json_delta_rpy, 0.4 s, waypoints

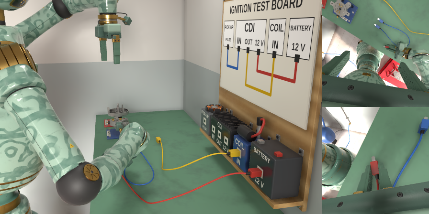R 353 -111 818, -12 70 -71, 99 17 1, 15. L 412 -1 1177, 0 0 -100, 0 -100 0, 110. Base. Camera 16 -1015 1291, 49 83 -26, 86 -51 -1

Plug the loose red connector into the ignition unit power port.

{"right": {"position": {"x": 26.3, "y": -12.3, "z": 73.8}, "rotation": {"roll": 2.4, "pitch": -14.9, "yaw": -20.3}, "grip": 0.00}}
